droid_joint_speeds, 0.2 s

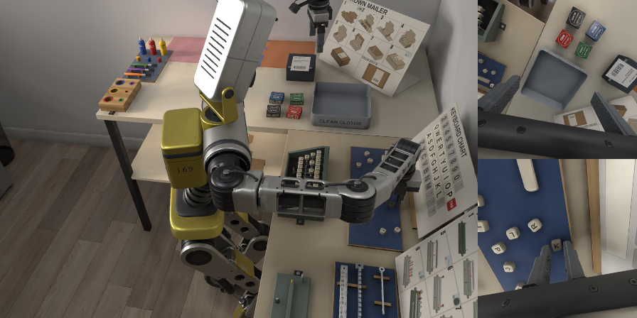R joints 92 20 -104 70 -84 79 -28, 537 -109 25, 0 0 -100, 97 -24 0, 20. L joints -13 129 26 88 128 -99 15, 388 392 316, 0 0 -100, 0 100 0, 110. Torso joints 377. Base. Camera 73 -932 1051, 1 73 -69, 99 -7 -7

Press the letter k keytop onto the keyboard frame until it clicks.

[-0.02, 0.00, -0.01, -0.01, -0.01, -0.02, 0.00, 1.00, 0.00, 0.00, 0.00, 0.00, 0.00, 0.00, 0.00, 0.00, 0.000, 0.000, 0.000, 0.00]
